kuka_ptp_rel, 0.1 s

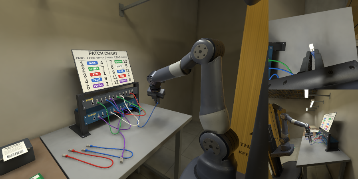R joints 13 17 91 -31 56 78, 480 -196 991, 20 -48 -85, -97 -24 -9, 10. Torso joints 404. Base. Camera -25 585 1298, 66 -71 -22, -74 -68 -3

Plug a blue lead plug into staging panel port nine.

PTP_REL {A1 -0.70, A2 -0.26, A3 -1.63, A4 2.28, A5 -0.50, A6 -7.38}
GRIP(0.4)
